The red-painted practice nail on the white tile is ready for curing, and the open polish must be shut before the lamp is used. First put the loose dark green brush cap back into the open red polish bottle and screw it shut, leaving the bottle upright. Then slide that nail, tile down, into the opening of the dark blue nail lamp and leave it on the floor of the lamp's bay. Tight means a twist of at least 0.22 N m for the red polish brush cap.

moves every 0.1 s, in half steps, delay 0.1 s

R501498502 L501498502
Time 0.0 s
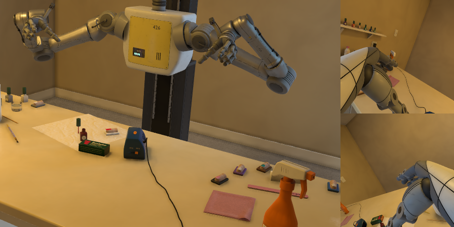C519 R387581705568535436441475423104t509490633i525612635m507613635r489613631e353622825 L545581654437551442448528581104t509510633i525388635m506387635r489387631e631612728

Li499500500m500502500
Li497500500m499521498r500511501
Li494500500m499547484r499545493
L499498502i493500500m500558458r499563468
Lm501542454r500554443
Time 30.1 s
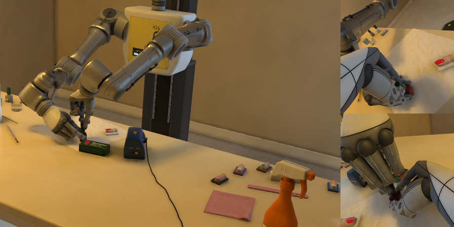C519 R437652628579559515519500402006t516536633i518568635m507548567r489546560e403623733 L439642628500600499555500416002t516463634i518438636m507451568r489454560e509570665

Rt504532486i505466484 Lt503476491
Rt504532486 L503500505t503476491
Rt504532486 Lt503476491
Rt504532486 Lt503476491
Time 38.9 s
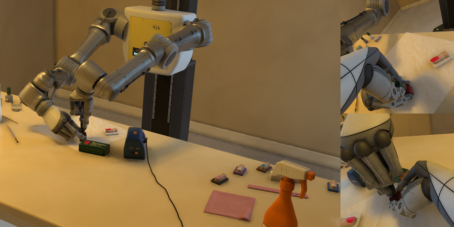C519 R437652629579559515519500402006t516536633i517568635m507548567r489546560e404623733 L438642628500600500547500412005t516464634i518435636m507451568r489454560e501580668

Rt502532486 Lt499505500i498495499m500500501r500501501
Rt502532486 Lt499507500i498493499m500502504r500502505
Rt502532486 Lt499505500i499494499m500503506r500501506
Rt502532486 Lt500501500i500498500m500500506r500501506
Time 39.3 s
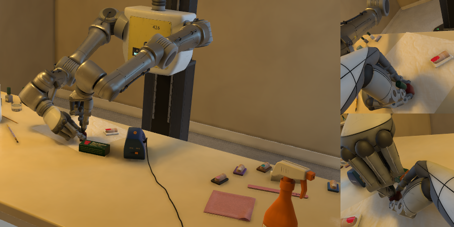C519 R437652629579559515519500402006t516536633i517568635m507548567r489546560e404623733 L438642628500600500547500412012t515470634i516430635m507452570r489455563e501580668

Rt502532486 Lm500500504r500501506
Rt502532486 Lr500501505
Rt502532486 L505500506500486500500m500500502e520490489
Rt502532486 L505500506500466500500m500500502
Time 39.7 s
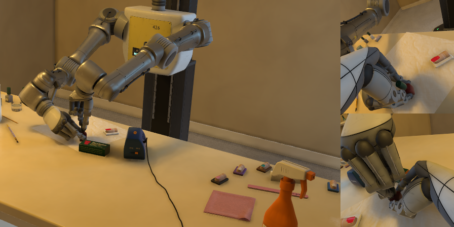C519 R437652629579559515519500402006t516536633i517568635m507548567r489546560e404623733 L438642628500600500548500412012t515469634i516429635m507453575r489456570e501580668

Rt502532486 L505496506500438500500m500500502
Rt502532486 L503494505498412501500m500500502
Rt502532486 L501494504498396501500m500500502
Rt502532486 L501496504499390502500m500500502
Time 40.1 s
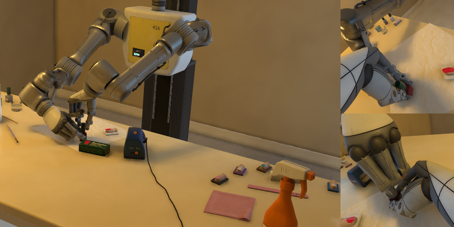C519 R438652629579559515519500402006t516536633i517568635m507548567r489546560e403623733 L439642628501600500584499445012t515469634i516429635m507453578r489456571e517565663

R501504504t502532486 L499498504499388502500m500500502
Rt502532486 L499498502499390502500
Rt502532486 L499496502499406502500
Rt502532486 L502498501499432502500
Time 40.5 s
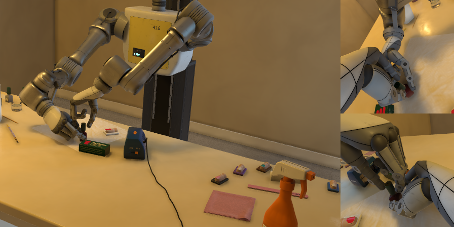C519 R438652629579559515519500402006t516536633i517568635m507548567r489546560e403623733 L438642628500600501598499519012t515469634i516429635m507454580r489456571e529548664

Rt502532486 L502498501498452499500
R501504504t502532486 L499498502498458499500
Rt502532486 L496496501498458501500
Rt502532486 L496496501499448502500e458472523
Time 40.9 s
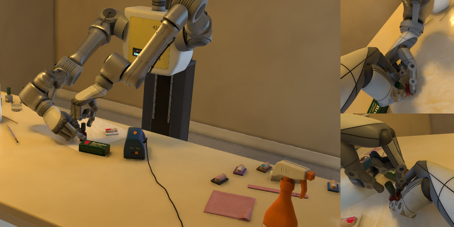C519 R438652629579559515519500402006t516536633i517568635m507548567r489546560e403623733 L438642628499600501585500553012t515469634i516429635m507454580r489456571e523537669

Rt502532486 L498498499500424500500e452478523
Rt502532486 L508504500499400496500e448492520
Rt502532486 L507504504499390496500e453522505
Rt502532486 L505502504499398496500e463546491
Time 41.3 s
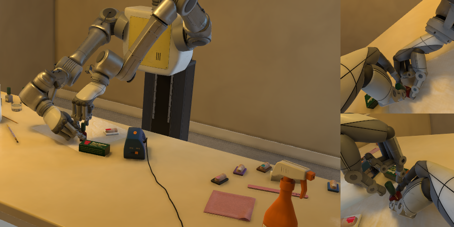C519 R437652629579559515519500402006t516536633i517568635m507548567r489546560e403623733 L438642628498600500543500590012t515469634i516429635m507454580r489456571e514532673

Rt502532486 L505502506499418496500e473554486
Rt502532486 L503502505499444498500e479548488
Rt502532486 L499500504501472498500
Rt502532486
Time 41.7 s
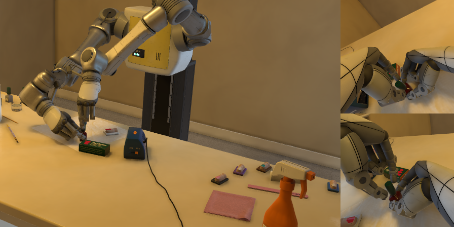C519 R437652629579559515519500402006t516536633i517568635m507548567r489546560e403623733 L439642628499600500492500600012t515469634i516429635m507454580r489456571e510540671

Rt502532486 L500498500
Rt502532486
Rt502532486
Rt502532486
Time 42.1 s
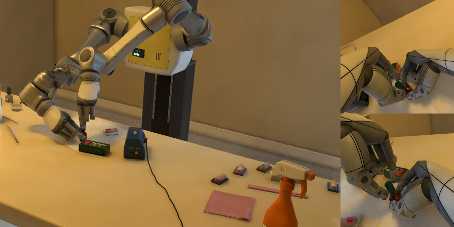C519 R437652629579559515519500402006t516536633i517568635m507548567r489546560e403623733 L439642628500600501491499600012t515469634i516429635m507454580r489456571e509541671

Rt502532486 L500500500
Rt502532486
Rt502532486
Rt502532486
